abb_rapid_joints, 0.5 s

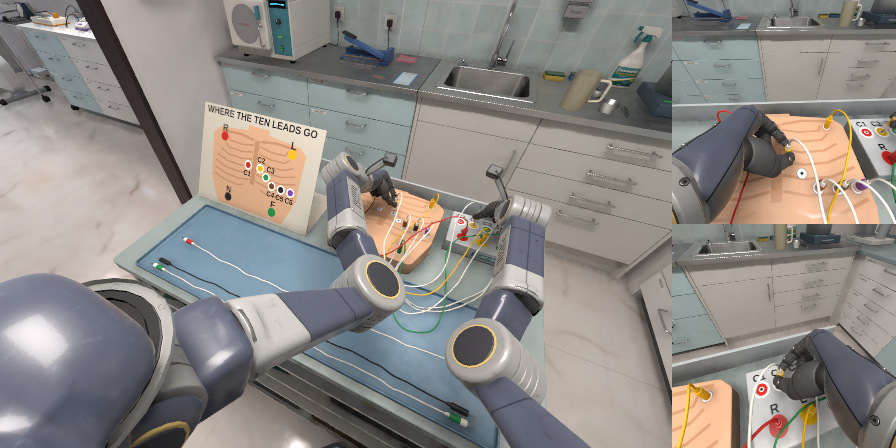R joints -24 63 45 38 -34 -42 44, 784 -64 87, 34 48 -81, 82 -57 0, 0, tips 15 37 125, 16 59 125, 7 44 65, -10 42 57, -21 41 52. L joints -21 65 71 55 -15 -62 -14, 727 162 93, 16 -56 -81, -97 -26 -1, 0, tips 15 -36 124, 16 -58 126, 7 -44 65, -10 -42 57, -22 -42 52. Torso joints 615. Base. Camera 108 37 618, 63 31 -71, 45 -90 0
T_ROB_R: MoveAbsJ [-24.4,62.7,44.8,37.9,-34.1,-41.7,43.8], vmax, fine, tool0;
T_ROB_R: g_MoveTo 0.0;
T_ROB_R: Set_thumb [15.1,36.5,124.5];
T_ROB_R: Set_index [15.8,58.6,125.0];
T_ROB_R: Set_middle [6.9,44.1,64.6];
T_ROB_R: Set_ring [-10.1,42.1,57.2];
T_ROB_R: Set_little [-21.4,41.1,52.0];
T_ROB_L: MoveAbsJ [-20.6,65.0,70.6,54.6,-15.3,-61.8,-13.7], vmax, fine, tool0;
T_ROB_L: g_MoveTo 0.0;
T_ROB_L: Set_thumb [15.2,-36.0,124.0];
T_ROB_L: Set_index [16.0,-57.8,125.8];
T_ROB_L: Set_middle [6.6,-44.3,64.6];
T_ROB_L: Set_ring [-9.7,-42.2,57.1];
T_ROB_L: Set_little [-22.0,-41.5,52.0];
Set_torso [614.9];
Set_base [0.0,0.0,0.0];

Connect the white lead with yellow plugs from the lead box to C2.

T_ROB_R: MoveAbsJ [-24.0,62.3,44.8,36.8,-34.0,-40.4,44.1], vmax, fine, tool0;
T_ROB_R: Set_thumb [16.1,42.6,123.0];
T_ROB_R: Set_index [16.7,52.7,123.2];
T_ROB_R: Set_middle [6.9,44.1,64.5];
T_ROB_R: Set_ring [-10.6,42.5,56.5];
T_ROB_R: Set_little [-21.0,41.0,52.1];
T_ROB_L: MoveAbsJ [-20.2,64.3,70.7,53.5,-14.7,-60.7,-14.2], vmax, fine, tool0;
T_ROB_L: Set_thumb [16.2,-42.8,121.9];
T_ROB_L: Set_index [17.1,-50.4,123.6];
T_ROB_L: Set_middle [6.5,-44.3,64.7];
T_ROB_L: Set_ring [-9.9,-42.6,56.4];
T_ROB_L: Set_little [-21.2,-40.7,51.8];
Set_base [-0.1,-0.1,0.0];
